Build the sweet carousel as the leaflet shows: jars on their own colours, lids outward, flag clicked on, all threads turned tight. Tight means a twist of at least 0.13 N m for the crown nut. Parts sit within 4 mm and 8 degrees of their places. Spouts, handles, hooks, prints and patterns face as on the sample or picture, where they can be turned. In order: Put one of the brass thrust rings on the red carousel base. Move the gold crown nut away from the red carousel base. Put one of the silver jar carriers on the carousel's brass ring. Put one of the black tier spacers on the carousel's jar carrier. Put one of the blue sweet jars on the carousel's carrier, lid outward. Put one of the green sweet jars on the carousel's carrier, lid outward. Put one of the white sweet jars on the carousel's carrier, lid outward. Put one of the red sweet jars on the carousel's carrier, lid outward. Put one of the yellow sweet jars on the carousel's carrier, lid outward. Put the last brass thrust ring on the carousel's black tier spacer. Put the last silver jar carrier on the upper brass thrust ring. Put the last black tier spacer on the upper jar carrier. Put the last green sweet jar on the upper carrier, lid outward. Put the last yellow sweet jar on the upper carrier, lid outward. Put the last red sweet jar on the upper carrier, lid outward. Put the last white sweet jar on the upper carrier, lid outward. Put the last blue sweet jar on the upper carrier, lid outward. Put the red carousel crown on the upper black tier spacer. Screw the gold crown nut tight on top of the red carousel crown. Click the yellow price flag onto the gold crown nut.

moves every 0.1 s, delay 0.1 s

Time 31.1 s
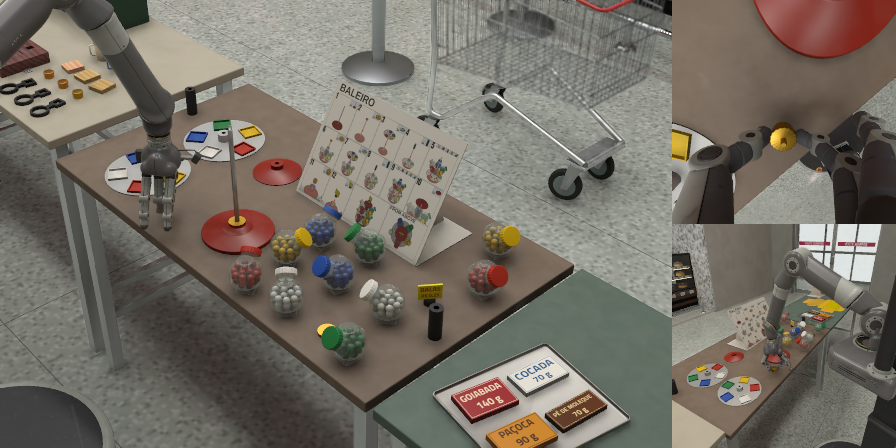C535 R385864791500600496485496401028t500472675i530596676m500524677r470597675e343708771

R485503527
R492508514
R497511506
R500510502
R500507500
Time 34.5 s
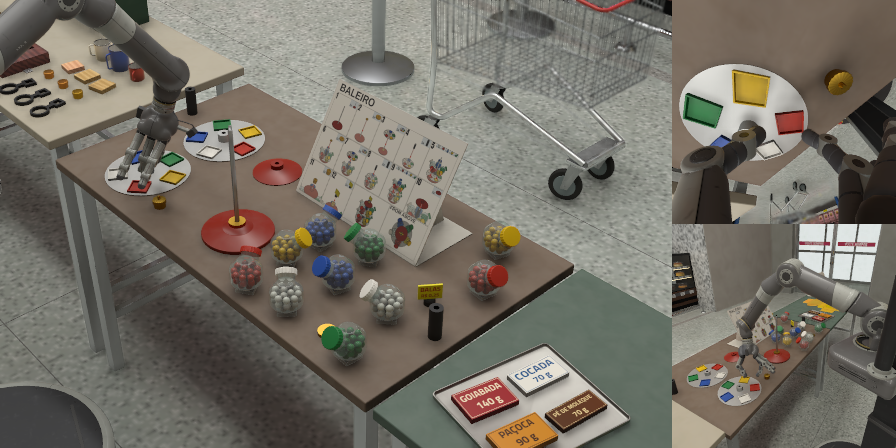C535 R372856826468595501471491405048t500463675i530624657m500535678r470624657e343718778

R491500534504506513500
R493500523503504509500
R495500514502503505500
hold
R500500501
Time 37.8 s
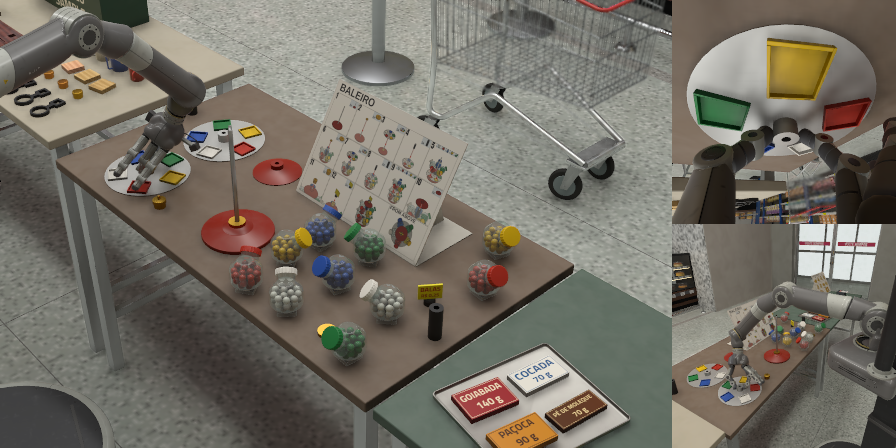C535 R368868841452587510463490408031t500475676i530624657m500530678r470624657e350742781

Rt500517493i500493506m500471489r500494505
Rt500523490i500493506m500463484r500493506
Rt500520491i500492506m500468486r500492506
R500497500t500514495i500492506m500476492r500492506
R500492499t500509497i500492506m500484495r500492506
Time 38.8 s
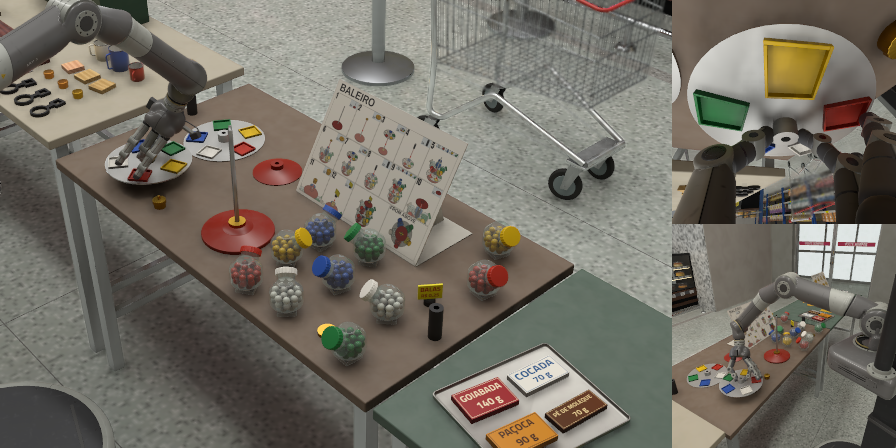C535 R372851836453587512459490409027t500476676i530602673m500526678r470602673e351727775

R521448476500506501500t500523490i500496502m500466485
R521448476500506501500i500496502r500496502
R521448477500506500500i500498501r500497501
R522449476499506500500i500498501
R521449476499506501500
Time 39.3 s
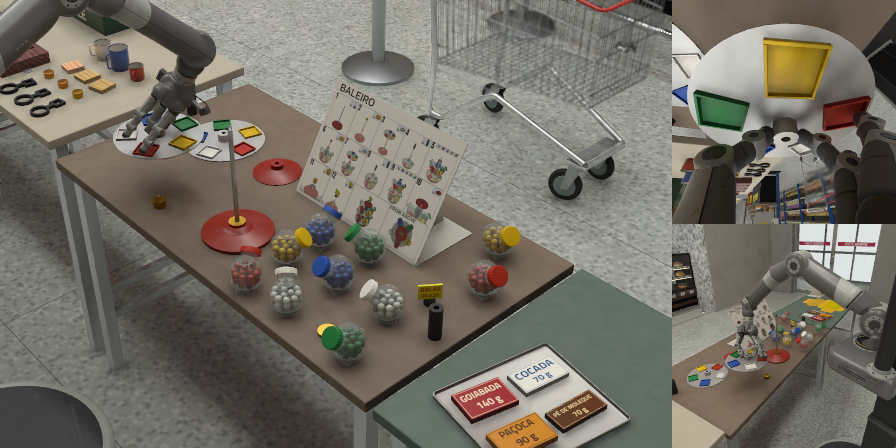C535 R384824823455587518448491415027t500476675i530598675m500526678r470595676e349707763

R522449476500506501500
R522450475500507501500
R523452473500507500500
R526454472500507500500
R528458469500508501500
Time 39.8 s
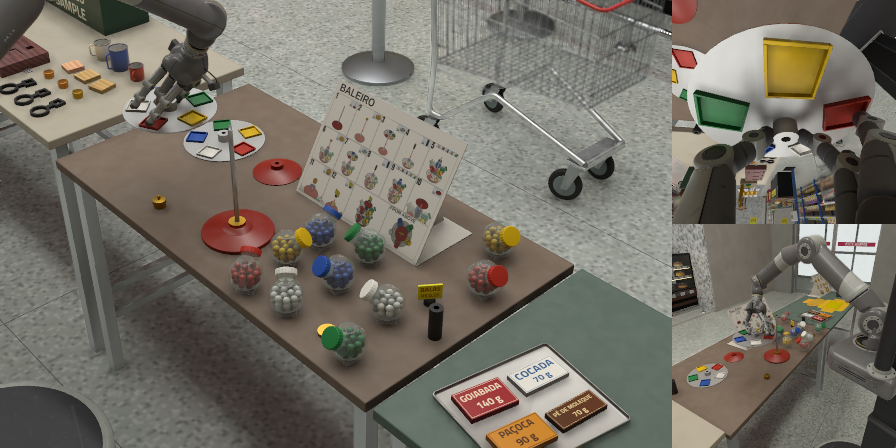C535 R397797809458587524437491423027t500476675i530597676m500526678r470594676e347694751

R531462466500509501500
R533467463500510500500
R535473461500510500500
R536482459500511500500
R538489458500511500500
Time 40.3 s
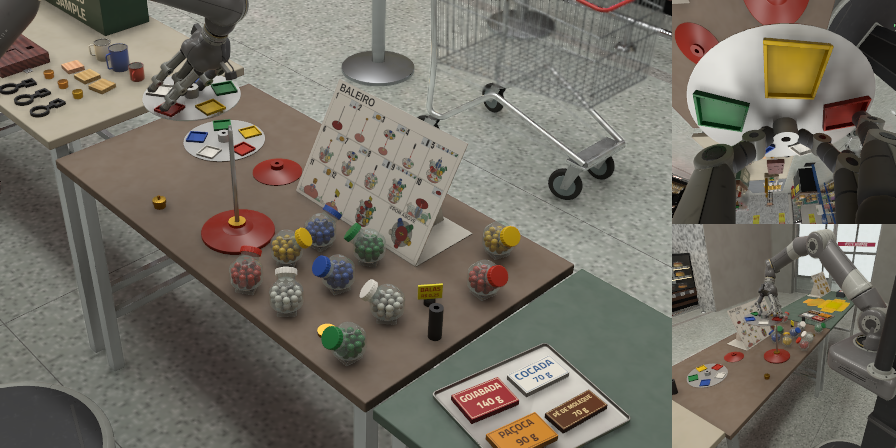C535 R416782788463587532423491437027t500476675i530597676m500526678r470594676e351691740

R537493458500511500500
R535494459500511500500e518510480
R530497466500510500500e516510482
R523502474500507500500e513510488
R514506485500504500500e509508493
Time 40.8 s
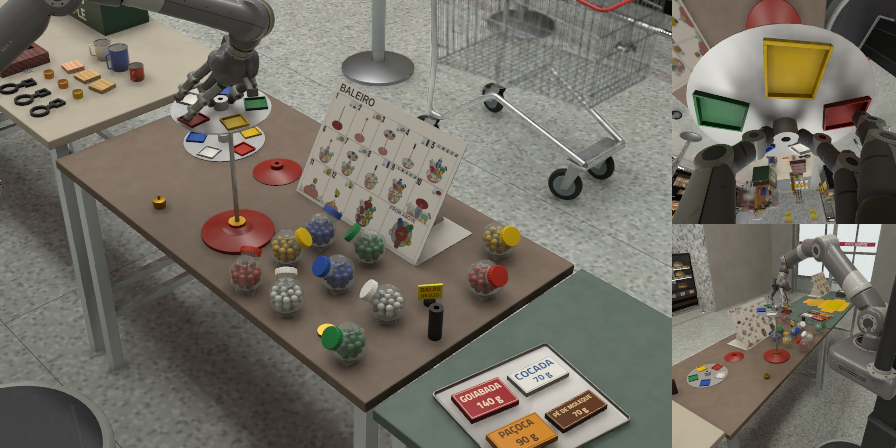C535 R433780769469587538413490451027t500476675i530597676m500526678r470594676e358695732

R505510494
R501507498500501499500
hold
R500498499
hold
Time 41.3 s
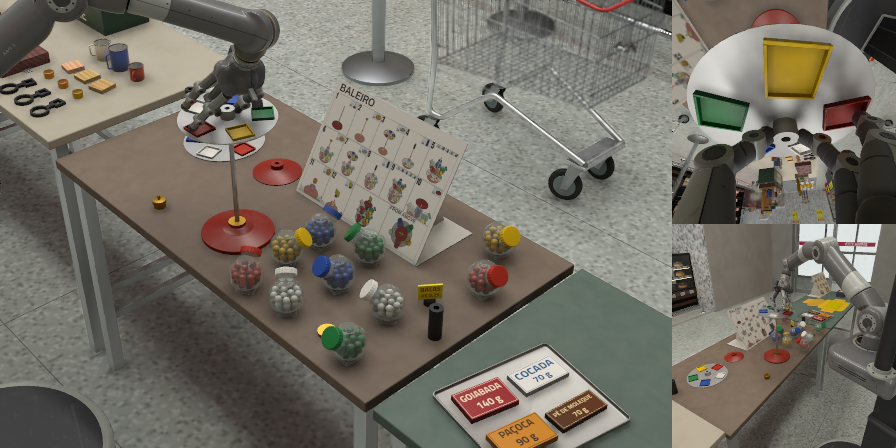C535 R435784767471587539412491454027t500476675i530597676m500526678r470594676e361698730

hold
hold
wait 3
R499497500
hold
R499498499
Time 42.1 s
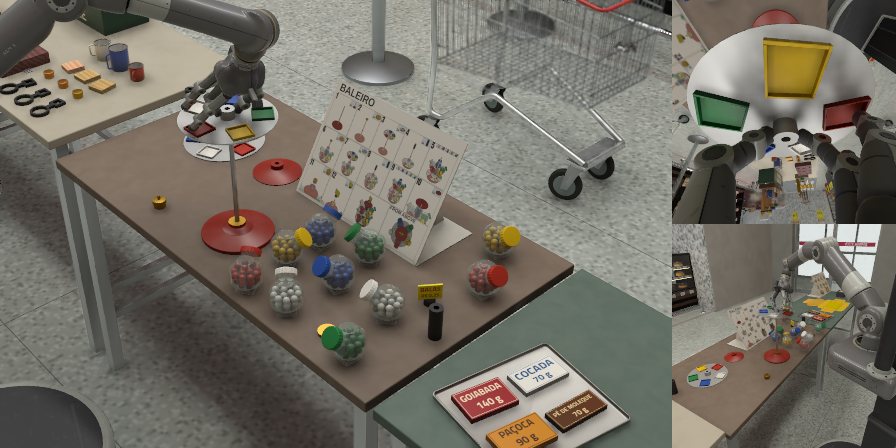C535 R435784767471587539412491454027t500476675i530597676m500526678r470594676e361698730

hold
hold
R501502500499501500500
R501506501499502500500
R501509501499502500500
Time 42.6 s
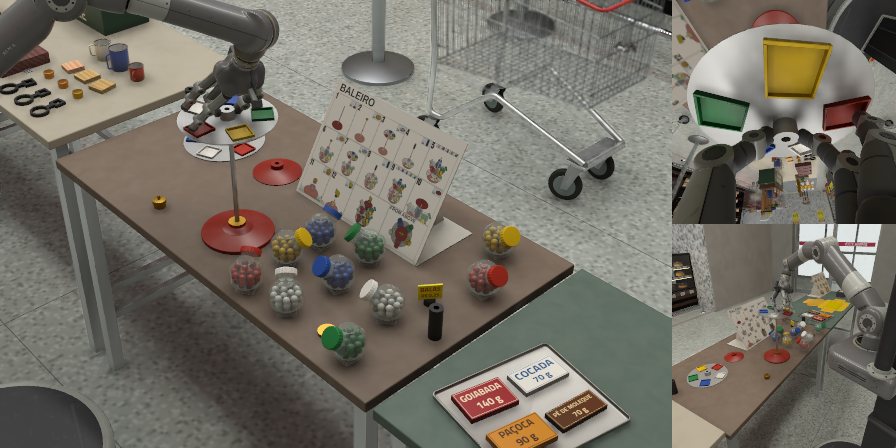C535 R436785767471588539411490455027t500476675i530597676m500526678r470594676e361698731

R501509499
R500509499
R500508499
R500508500
R500509500
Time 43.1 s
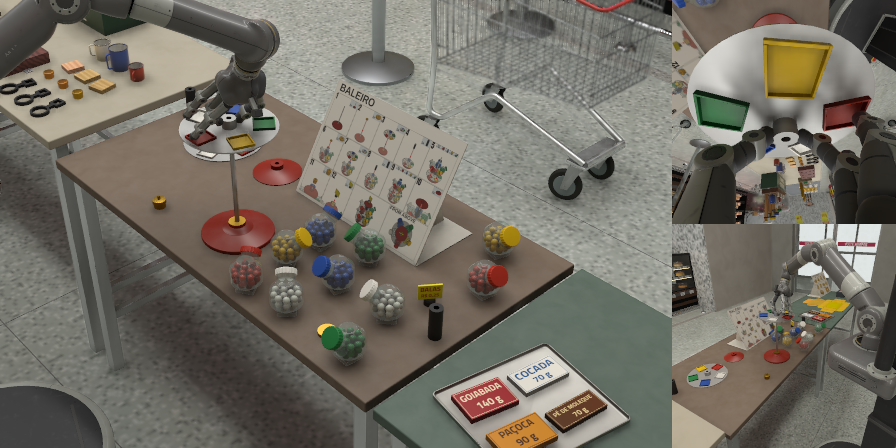C535 R436791767471588538411490456027t500476675i530597676m500526678r470594676e362700732

R500515499
R499523499
R499531500
R500535500
R500538500
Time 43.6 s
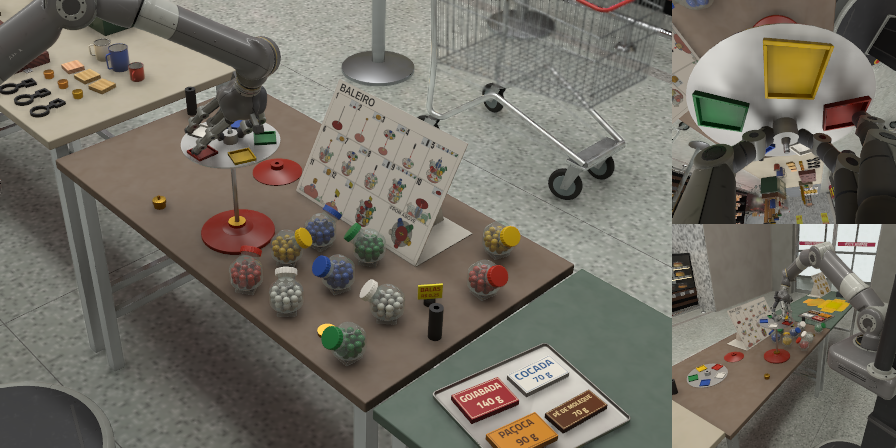C535 R436805767471588538411490456026t500476675i530597676m500526678r470594676e366706733

R499538500
R499538499
R499538499
R500538500
R500538500
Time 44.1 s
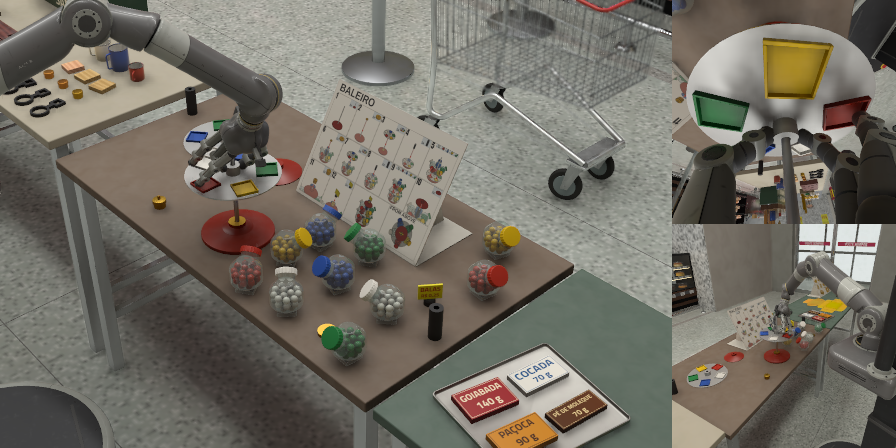C535 R436828767471588538411490456027t500476675i530597676m500526678r470594676e372717735

R500538500500500499500
R499537499
R499535499
R500532500
R500525500
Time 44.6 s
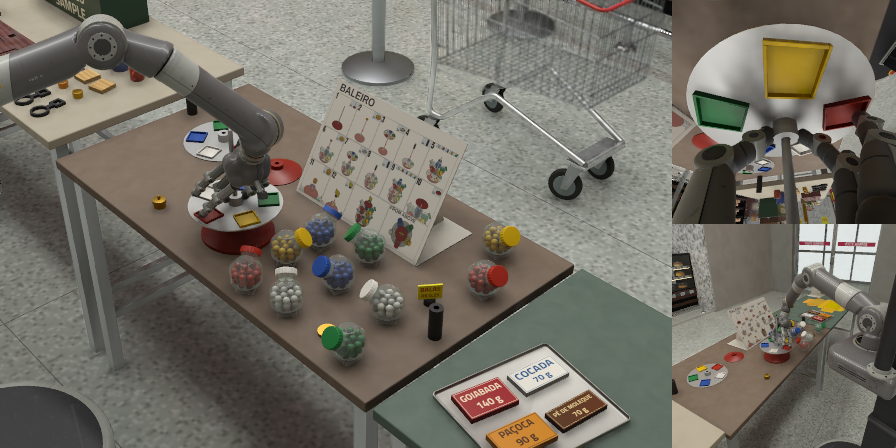C535 R436849767472588538411490456026t500476675i530597676m500526678r470594676e376731735

R500517500
R500510500
R499506499
R500502499
hold
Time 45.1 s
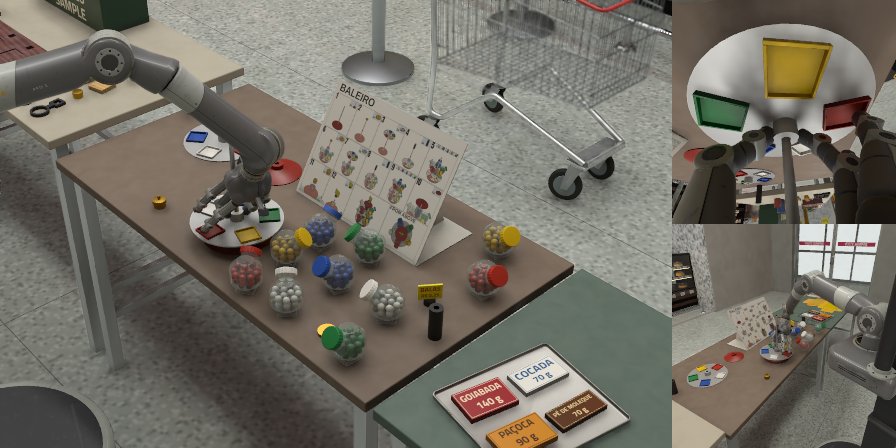C535 R436858767472588538411490456026t500476675i530597676m500526678r470594676e378736735

R500498500
hold
R499499500t500517494m500473490
Rt500506498m500491497
Rt500499500m500501500
Rt500498500m500502500
Rt500497500m500503500
Rt500496500m500503500
Rt500489500i500513492m500507500r500514493
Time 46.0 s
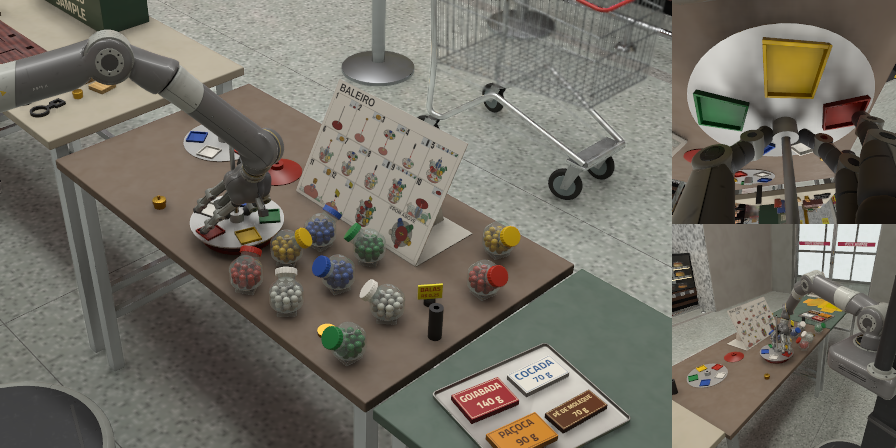C535 R436858767472588538411491456032t500473676i530597676m500529678r470594676e377736735

Rt500491500i500520488m500504500r500520489
Ri500520487r500520488
Ri500514489r500516489
Ri500509493r500511491
Ri500506495r500507494
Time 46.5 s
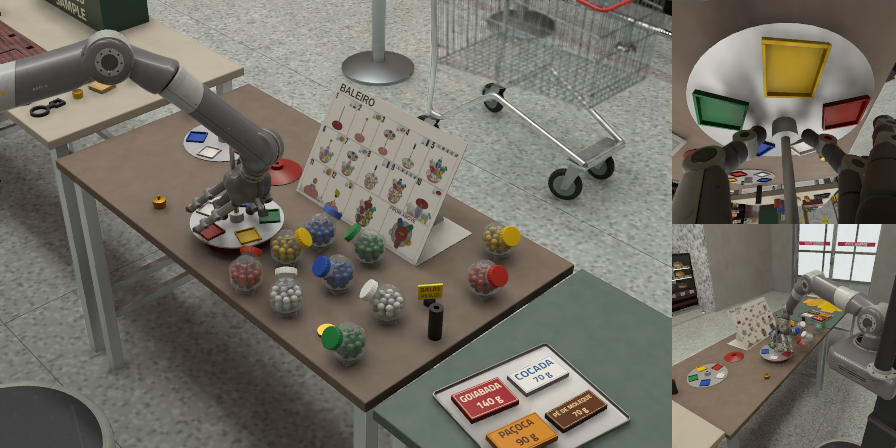C535 R436858767472588538411491456047t500464676i530618662m500534678r470617663e377736735

hold
Ri500501499
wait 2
R502496497
R504491494
R505481492
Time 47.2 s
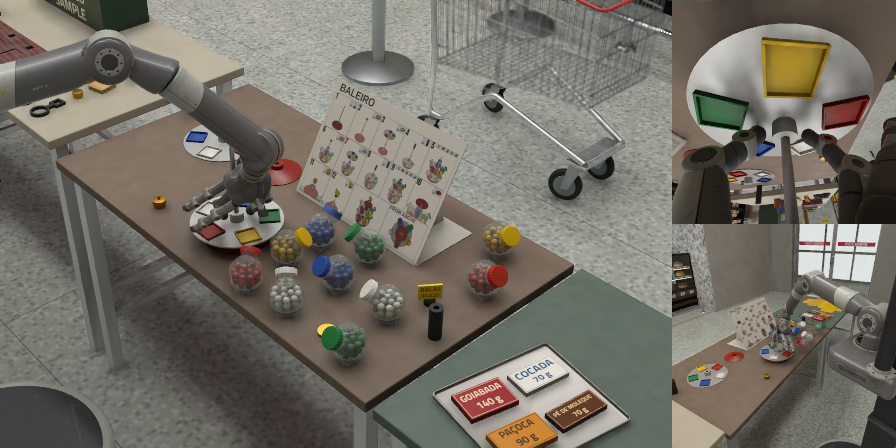C535 R436857767472588538411491456047t500464676i530624657m500534678r470624657e378736735

R505470492e497481492
R503458495
R501450498
R500446500
R499445500
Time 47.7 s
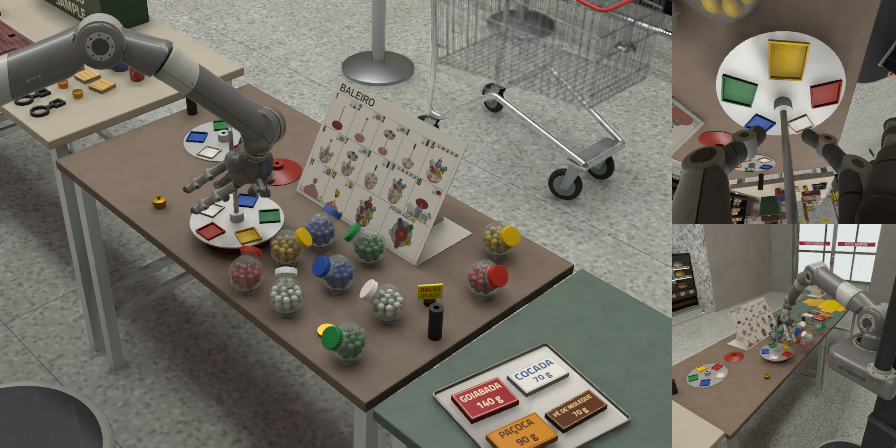C535 R438839763473588538410491456047t500464676i530624657m500534678r470624657e374723732

R500444500
R500444500
R500444501
R500445501
R500446500
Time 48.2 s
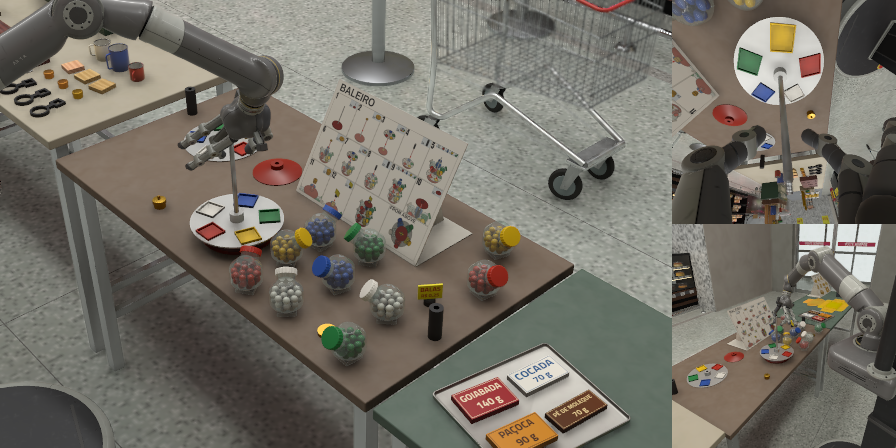C535 R438807763473588538410491457047t500464676i530624657m500534678r470624657e367707732

R500448500
R500456500
R500465500
R500476500
R500486500
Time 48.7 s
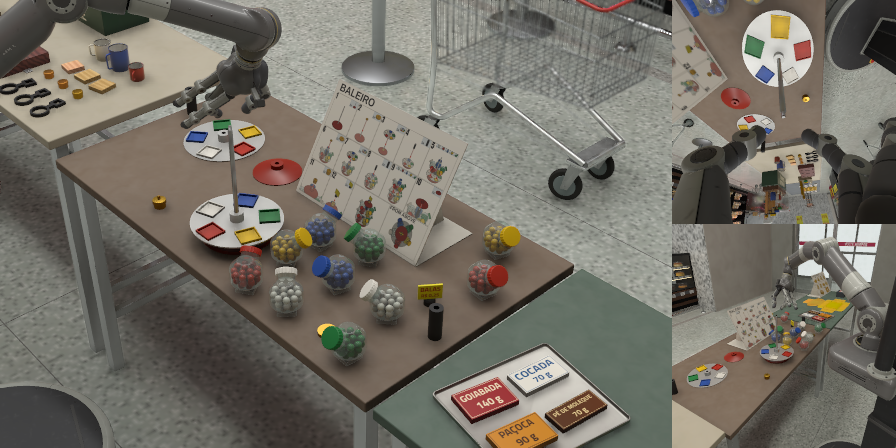C535 R438780763472588538410491456047t500464676i530624657m500534678r470624657e361698730

R500494501
hold
R500500500
hold
hold
hold
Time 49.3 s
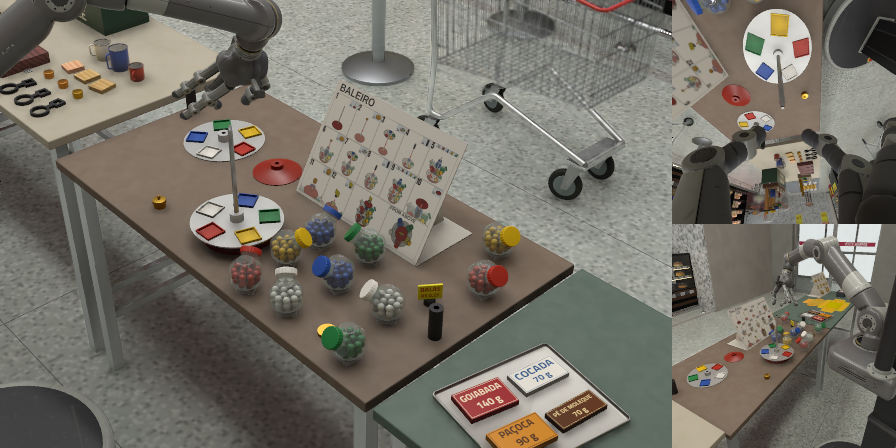C535 R438777763472588538411491456047t500464676i530624657m500534678r470624657e361697730

R500501500
hold
hold
hold
B504500500
B516500500
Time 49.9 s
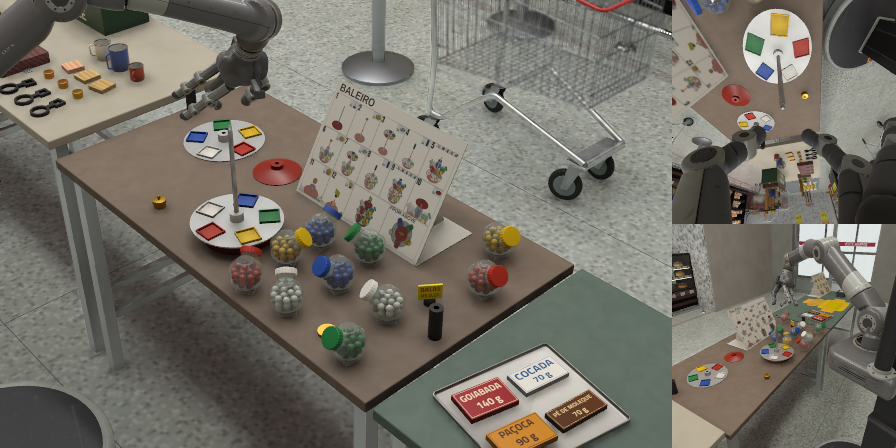C535 R438777764472588538411491456047t500464676i530624657m500534678r470624657e361698730

B532500500
B544500500
B551500500
B551500499
B544500499
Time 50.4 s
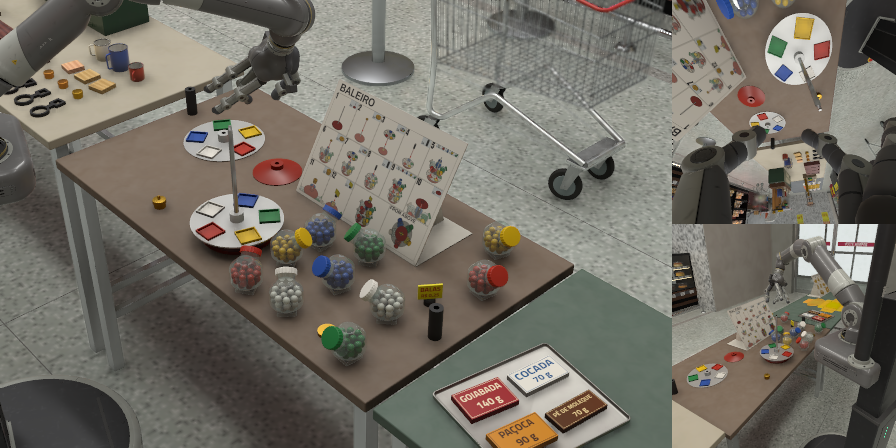C535 R461778772472588538411491456047t500464676i530624657m500534678r470624657e383698738

B531500500
B516500500
hold
hold
hold
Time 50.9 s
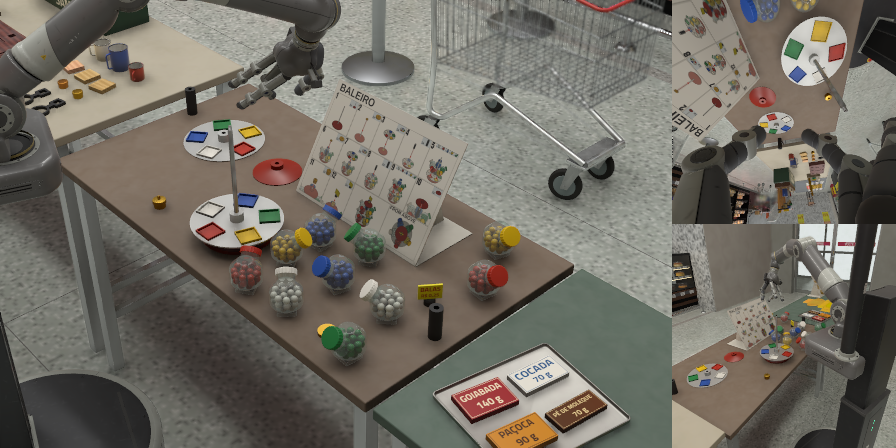C535 R469778775472588538411490456047t500464676i530624657m500534678r470624657e392698742

hold
hold
hold
hold
B503500493
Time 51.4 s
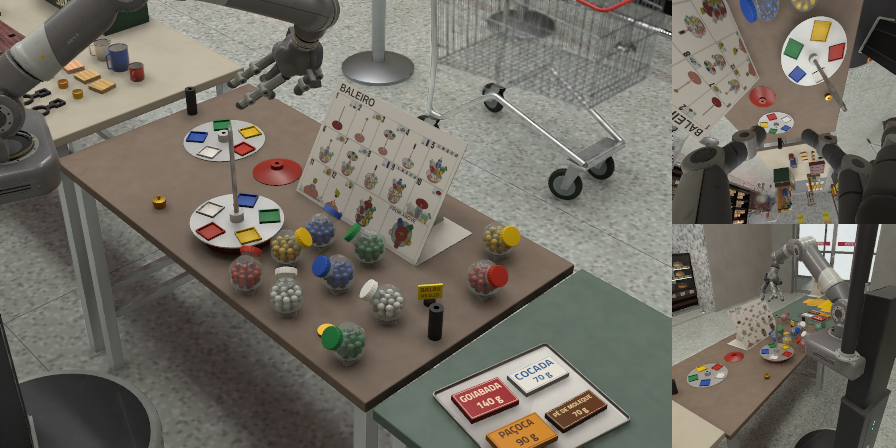C535 R468778775472588538411491456047t500464676i530624657m500534678r470624657e391698742

B510500478
B519499461
R503501497 B525499448
B528499443
B527499443
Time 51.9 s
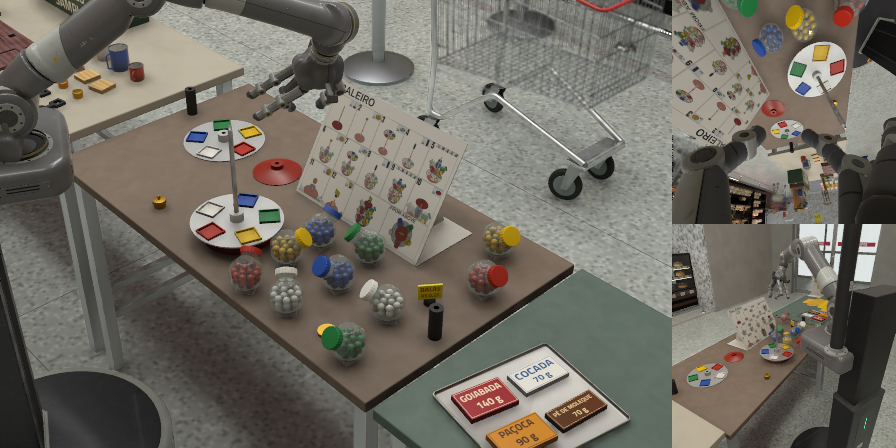C535 R484778756477588541406491468047t500464676i530624657m500534678r470624657e400697734

B523499450
B516499465
B508500483
R498499503
hold
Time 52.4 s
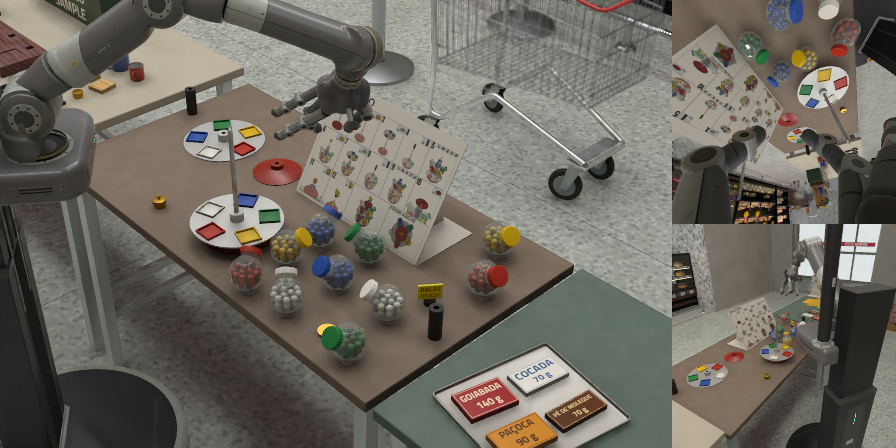C535 R496778733483588545402490481047t500464676i530624657m500534678r470624657e413698721

hold
hold
hold
hold
hold
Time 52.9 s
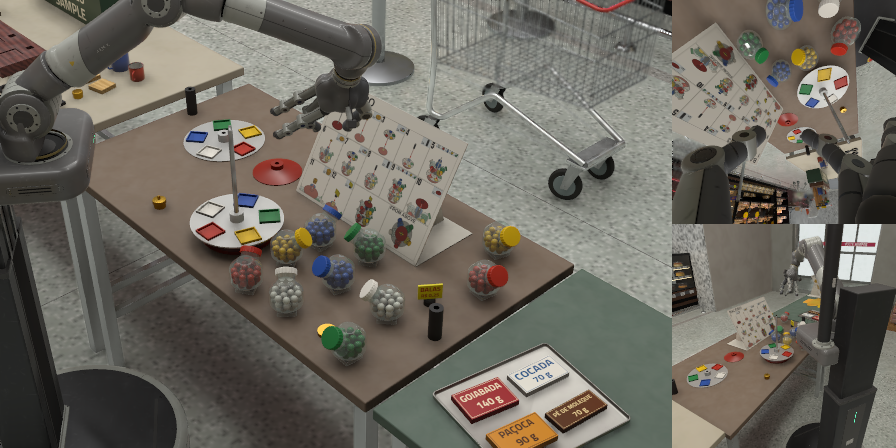C535 R496778734483588544402491481047t500464676i530624657m500534678r470624657e412698722

R500500500
hold
Rt500501500m500499500
R498501503500497500500t500503500i500499501m500495499r500499501
R496503508500493500500t500501500i500501500m500499500r500501499
R491506518500486500500
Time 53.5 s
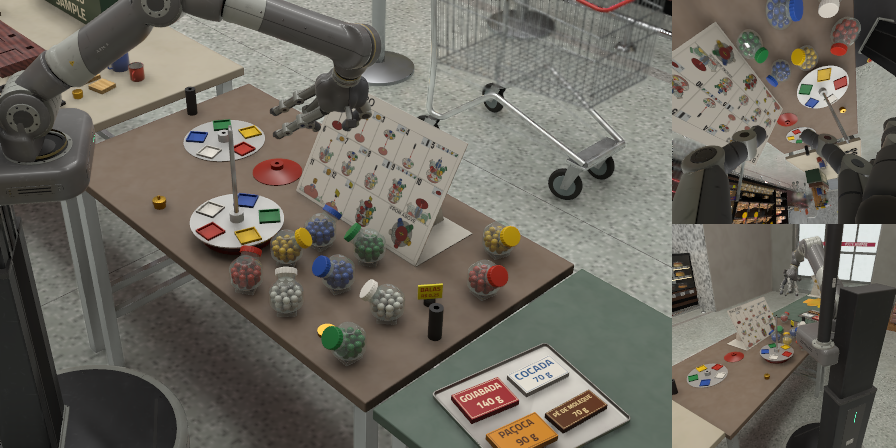C535 R495778735482588544403491478044t500465676i530624657m500532678r470624658e413698723

R486508527500479500500r500501499
R483510533500474500500
R482511537500471500500
R481512538500470500500
R480512539500470500500
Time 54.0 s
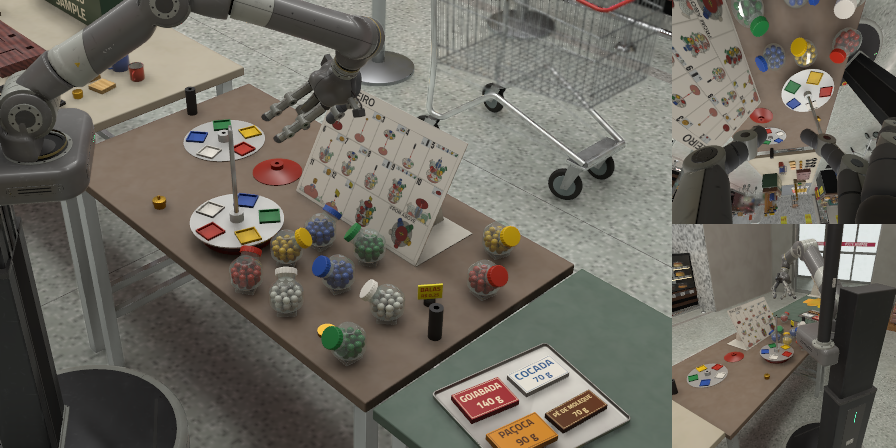C535 R486783752465588531423491437045t500465676i530624658m500533678r470625657e414701732

R480512539500470500500
R480512539500471500500
R479512538500471501500
R479512538500470501500
R479512539501470500500
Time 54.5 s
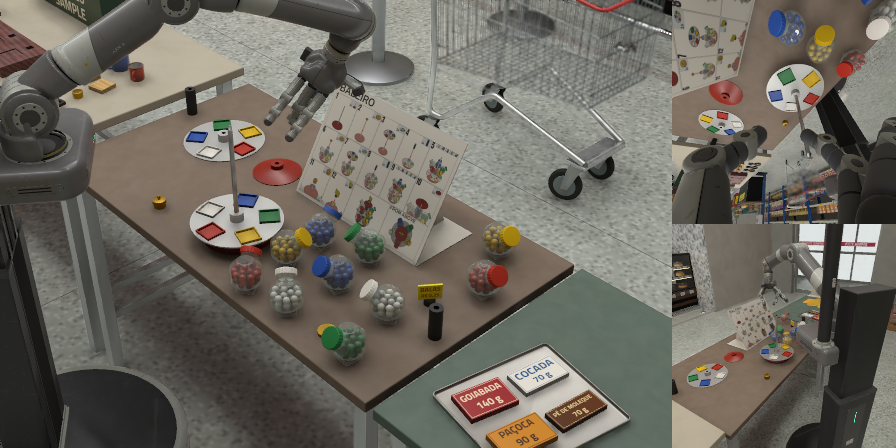C535 R475790773453588507470491405045t500465676i530624658m500533678r470625657e414706746

R479512539501470500500
R479512538500470500500
R479511538500471500500
R478511539500471500500
R478512538500470500500
